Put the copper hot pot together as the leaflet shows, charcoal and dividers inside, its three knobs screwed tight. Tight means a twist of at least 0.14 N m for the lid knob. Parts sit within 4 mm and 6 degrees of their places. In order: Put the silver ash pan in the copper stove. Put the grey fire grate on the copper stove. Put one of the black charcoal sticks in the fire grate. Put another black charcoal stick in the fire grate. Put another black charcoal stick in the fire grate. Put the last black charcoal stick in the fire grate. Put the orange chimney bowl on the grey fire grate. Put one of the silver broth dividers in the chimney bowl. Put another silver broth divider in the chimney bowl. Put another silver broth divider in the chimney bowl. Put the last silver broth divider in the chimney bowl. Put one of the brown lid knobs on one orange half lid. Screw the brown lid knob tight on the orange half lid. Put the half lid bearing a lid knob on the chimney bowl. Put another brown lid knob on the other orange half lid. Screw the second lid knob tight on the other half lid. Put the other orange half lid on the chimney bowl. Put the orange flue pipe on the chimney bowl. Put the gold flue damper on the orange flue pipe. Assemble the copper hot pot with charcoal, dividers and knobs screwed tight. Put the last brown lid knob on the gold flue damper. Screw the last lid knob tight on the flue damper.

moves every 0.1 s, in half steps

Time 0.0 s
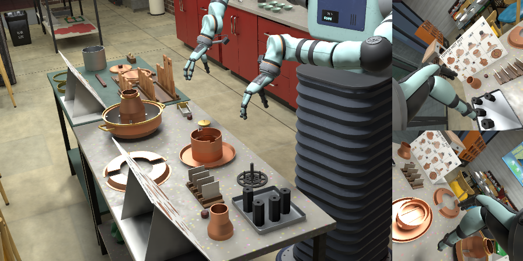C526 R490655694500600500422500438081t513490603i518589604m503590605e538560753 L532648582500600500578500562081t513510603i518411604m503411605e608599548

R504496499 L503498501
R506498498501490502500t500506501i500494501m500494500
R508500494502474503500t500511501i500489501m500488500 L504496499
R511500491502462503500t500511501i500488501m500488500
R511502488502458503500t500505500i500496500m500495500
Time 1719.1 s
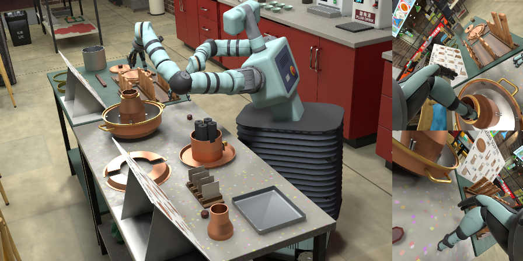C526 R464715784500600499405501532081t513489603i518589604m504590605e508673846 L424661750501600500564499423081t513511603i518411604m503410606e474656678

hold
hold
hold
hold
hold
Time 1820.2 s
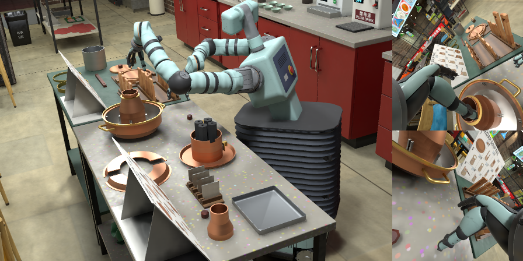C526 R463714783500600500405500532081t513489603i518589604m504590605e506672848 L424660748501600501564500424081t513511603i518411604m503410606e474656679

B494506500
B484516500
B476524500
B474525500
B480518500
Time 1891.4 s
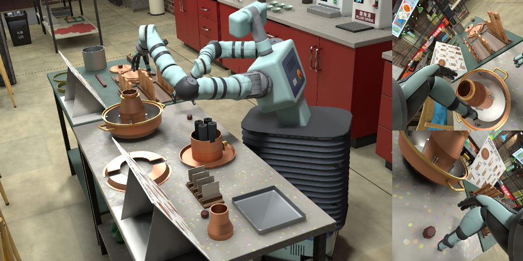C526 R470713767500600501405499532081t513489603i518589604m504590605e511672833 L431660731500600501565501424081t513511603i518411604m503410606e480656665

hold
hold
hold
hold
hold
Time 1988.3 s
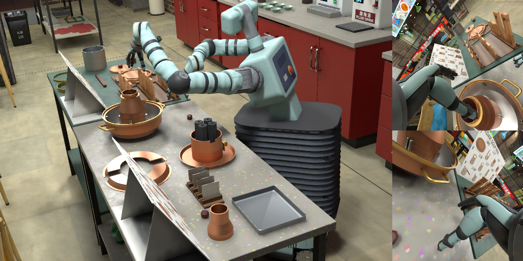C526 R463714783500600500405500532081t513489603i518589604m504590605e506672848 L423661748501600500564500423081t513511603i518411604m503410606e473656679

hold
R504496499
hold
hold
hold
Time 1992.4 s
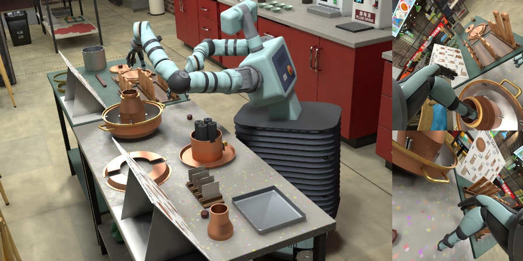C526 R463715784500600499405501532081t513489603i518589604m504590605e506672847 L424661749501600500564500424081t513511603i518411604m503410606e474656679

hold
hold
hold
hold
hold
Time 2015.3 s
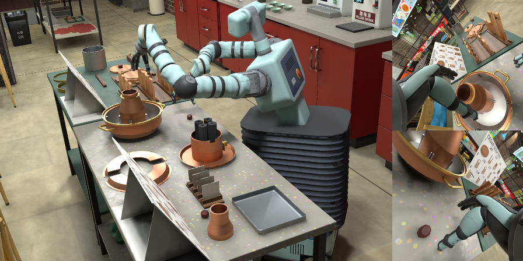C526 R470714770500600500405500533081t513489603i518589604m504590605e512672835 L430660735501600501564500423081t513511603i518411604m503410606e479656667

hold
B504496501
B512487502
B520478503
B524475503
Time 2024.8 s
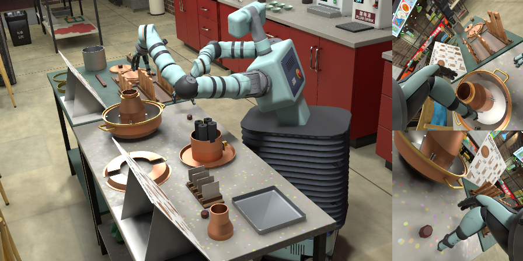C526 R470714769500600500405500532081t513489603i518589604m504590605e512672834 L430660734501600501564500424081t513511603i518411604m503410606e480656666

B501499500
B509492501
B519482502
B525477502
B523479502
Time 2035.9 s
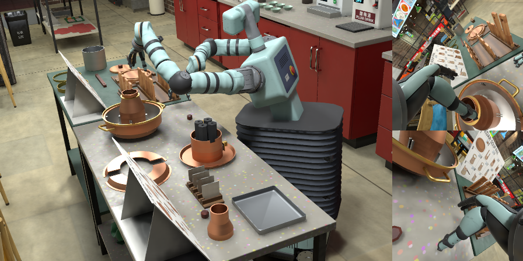C526 R465714783500600500406500533081t513489603i518589604m504590605e507672848 L425660748501600500564500423081t513511603i518411604m503410606e474656679

hold
hold
hold
hold
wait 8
B498502500
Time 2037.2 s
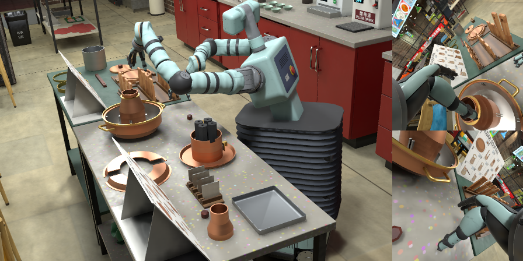C526 R465714783500600500406500533081t513489603i518589604m504590605e507672848 L425660748501600500564500423081t513511603i518411604m503410606e474656679

B491510501
B481519502
B476524502
B479522501
B488513501
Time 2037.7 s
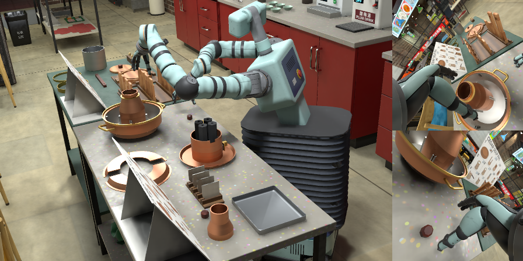C526 R471714767500600501405499532081t513489603i518589604m504590605e512672835 L431660732500600501565501424081t513511603i518411604m503410606e480656666

hold
hold
hold
hold
hold
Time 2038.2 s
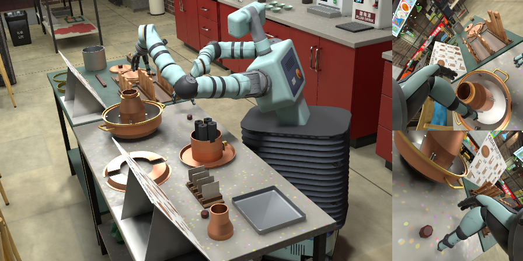C526 R470715769500600500405500532081t513489603i518589604m504590605e512672834 L430660734501600500565500424081t513511603i518411604m503410606e480656665

hold
hold
hold
hold
hold
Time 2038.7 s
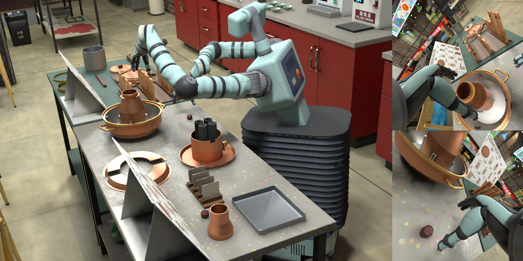C526 R470714769500600500405500532081t513489603i518589604m504590605e512672834 L430660734501600500565500424081t513511603i518411604m503410606e480656665

hold
hold
hold
B506494500
B516484501
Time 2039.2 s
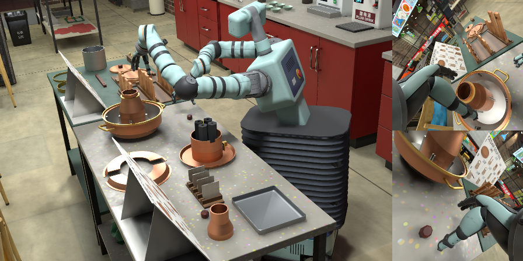C526 R469714770500600501405500532081t513489603i518589604m504590605e512672835 L430660734500600501565501424081t513511603i518411604m503410606e479656666

B523477501
B524476501
B518482501
hold
hold
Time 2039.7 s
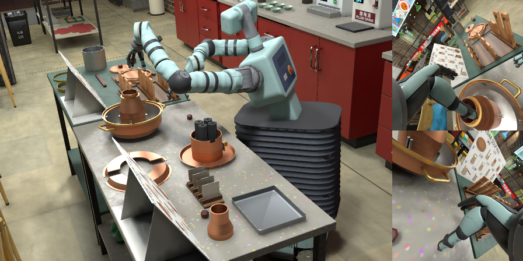C526 R464715783500600499405501532081t513489603i518589604m504590605e506672847 L424661748501600500565500424081t513511603i518411604m503410606e475656678

hold
hold
hold
hold
hold
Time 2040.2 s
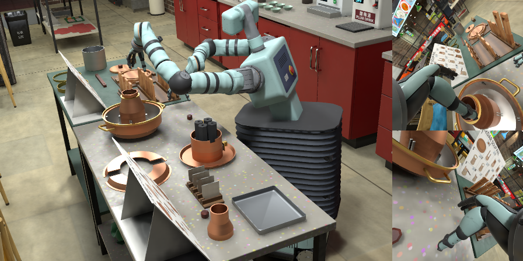C526 R464715783500600500405500532081t513489603i518589604m504590605e506672847 L424661747501600500565500424081t513511603i518411604m503410606e474656679

hold
hold
hold
hold
hold
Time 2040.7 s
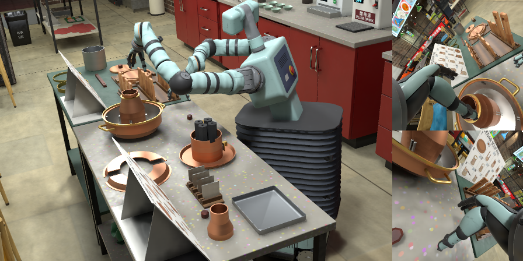C526 R464714782500600500405500532081t513489603i518589604m504590605e506672847 L425660747501600501565500424081t513511603i518411604m503410606e475656678

hold
hold
hold
hold
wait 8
B497503500
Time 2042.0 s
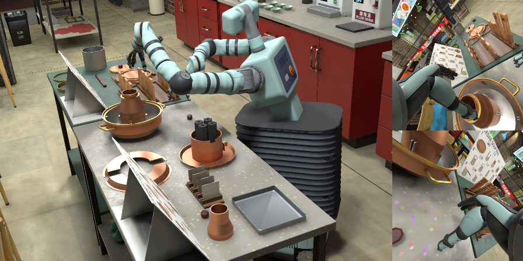C526 R464714782500600500405500532081t513489603i518589604m504590605e506672847 L425660747501600501565500424081t513511603i518411604m503410606e475656678

B489512499
B480521497
B477525497
B481520498
B491510499
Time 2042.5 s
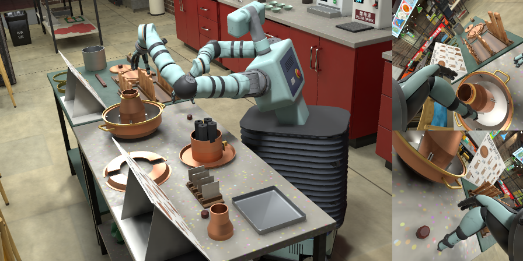C526 R470714769500600501405499532081t513489603i518589604m504590605e511672835 L430660733500600501564501423081t513511603i518411604m503410606e479656666

hold
hold
hold
hold
hold
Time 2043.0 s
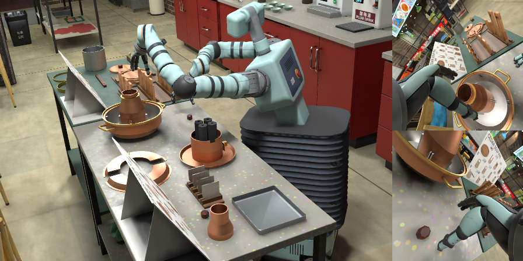C526 R469714770500600500405500533081t513489603i518589604m504590605e512672835 L429660735501600500564500423081t513511603i518411604m503410606e479656666

hold
hold
hold
hold
hold
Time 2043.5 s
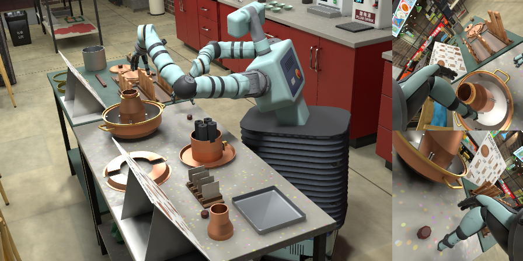C526 R469714770500600500405500533081t513489603i518589604m504590605e512672835 L429660735501600500564500423081t513511603i518411604m503410606e479656666

hold
hold
B501499500
B507493500
B516483500
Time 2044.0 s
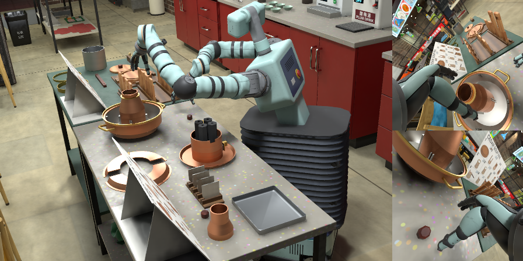C526 R469714771500600500405500533081t513489603i518589604m504590605e511672836 L429660735500600501564501423081t513511603i518411604m503410606e478656668

B522476501
B522477501
B515485500
hold
hold
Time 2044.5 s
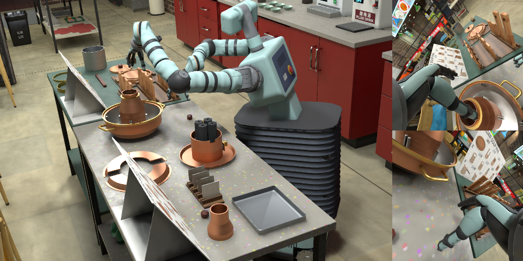C526 R463715785501600499405501532081t513489603i518589604m504590605e506672848 L423661750501600500564499423081t513511603i518411604m503410606e474656679

hold
hold
hold
hold
hold
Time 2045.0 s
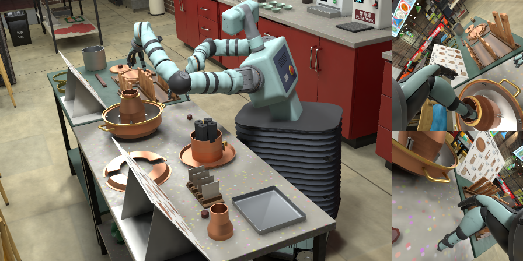C526 R464715784500600500405500533081t513489603i518589604m504590605e506672848 L424661748501600500564500423081t513511603i518411604m503410606e474656679

hold
hold
hold
hold
hold
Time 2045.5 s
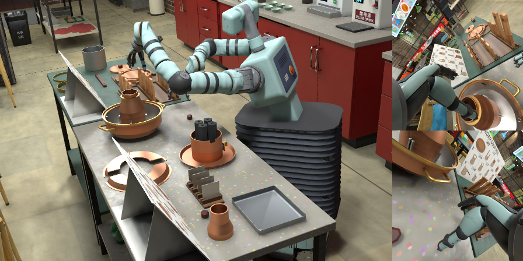C526 R464714783500600500405500532081t513489603i518589604m504590605e506672848 L424660748501600501564500423081t513511603i518411604m503410606e474656679

hold
hold
hold
hold
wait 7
B498502500
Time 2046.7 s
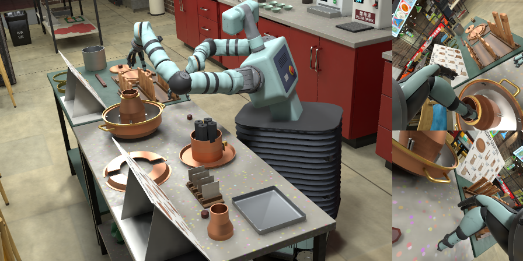C526 R464714783500600500405500532081t513489603i518589604m504590605e506672848 L424660748501600500564500423081t513511603i518411604m503410606e474656679

B491510500
B481520500
B476525499
B478522500
B487513500
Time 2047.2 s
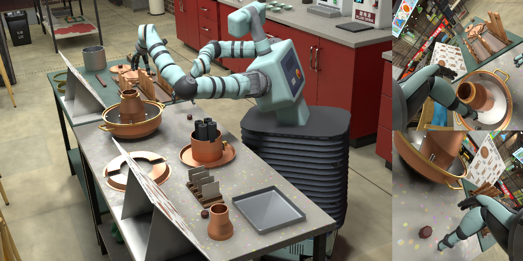C526 R470714769500600501405500532081t513489603i518589604m504590605e511672835 L430660734500600501564501423081t513511603i518411604m503410606e479656666

hold
hold
hold
hold
hold
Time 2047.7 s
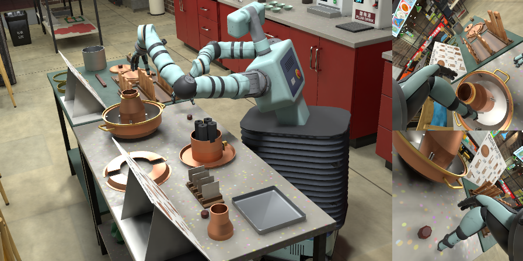C526 R469715770500600500405500533081t513489603i518589604m504590605e512672834 L429660735501600500564500423081t513511603i518411604m503410606e479656666

hold
hold
hold
hold
hold
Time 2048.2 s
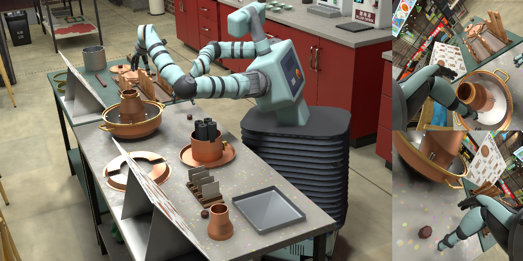C526 R469714770500600500405500533081t513489603i518589604m504590605e512672834 L430660735501600500564500423081t513511603i518411604m503410606e479656666

hold
hold
B501499500
B507492500
B516481501
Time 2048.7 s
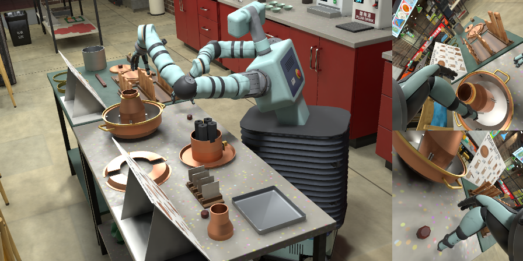C526 R469714770500600500405500533081t513489603i518589604m504590605e511672836 L429660735500600501564501423081t513511603i518411604m503410606e478656668

B523475501
B522476501
B514484501
hold
hold
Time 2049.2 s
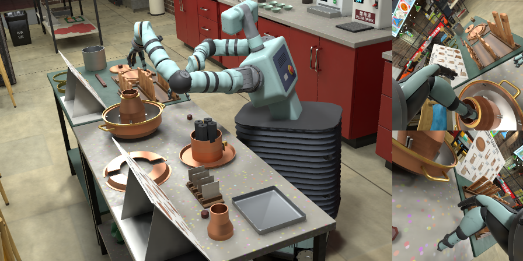C526 R465714784500600500405500532081t513489603i518589604m504590605e507672848 L425660748500600500564500424081t513511603i518411604m503410606e475656679

hold
hold
hold
hold
hold
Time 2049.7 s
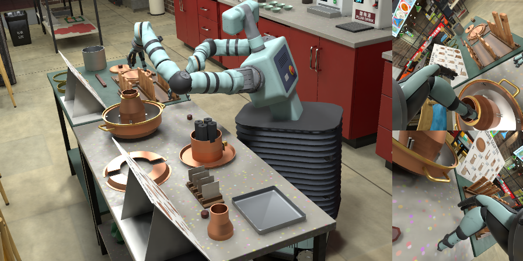C526 R464715783500600500405500532081t513489603i518589604m504590605e507672848 L425661748501600500564500424081t513511603i518411604m503410606e474656679

hold
hold
hold
hold
hold
